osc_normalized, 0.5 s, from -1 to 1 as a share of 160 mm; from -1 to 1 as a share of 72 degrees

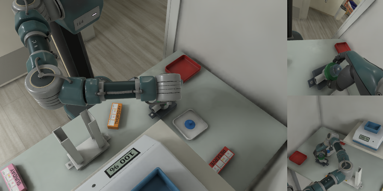R 551 -19 78, 0 0 -100, -48 88 0, 59, tips 15 11 125, 25 85 126, 6 85 126, -10 43 56, -22 42 51. Camera 800 -410 738, -38 43 -82, 75 66 -1

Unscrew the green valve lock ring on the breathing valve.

[0.012, 0.000, -0.004, 0.000, -0.003, -0.621, -0.48, -0.003, -0.024, -0.001, -0.006, 0.012, -0.001, 0.000, 0.011, -0.001, 0.001, -0.013, 0.049, 0.002, -0.016, 0.030]
